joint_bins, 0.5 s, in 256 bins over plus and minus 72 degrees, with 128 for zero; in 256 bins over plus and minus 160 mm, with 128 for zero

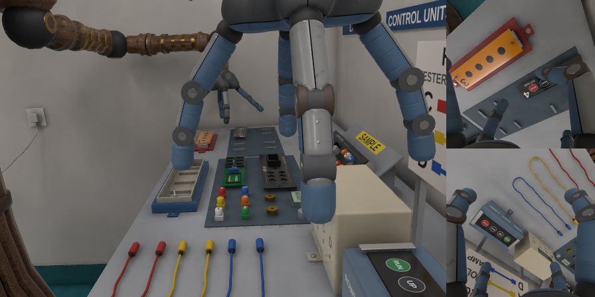R joints 58 95 -83 93 95 -96 -55, 712 -392 253, 0 0 -100, 0 100 0, 195, tips 0 -110 179, 109 0 179, 0 109 179, -109 0 179. L joints 89 83 -93 100 82 -89 -66, 547 646 86, 0 0 -100, -23 97 1, 80, tips 0 50 179, 146 0 157, 0 -49 179, -146 0 157. Torso joints 268. Base. Camera 676 -718 351, -10 96 -28, 99 8 -7

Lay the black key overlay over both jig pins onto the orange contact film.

128 128 128 128 128 128 128 255 128 128 128 128 128 128 128 128 128 128 128 128 122 125 131 118 126 125 204 104 128 128 128 128 128 128 128 128 128 128 128 128 130 128 128 128
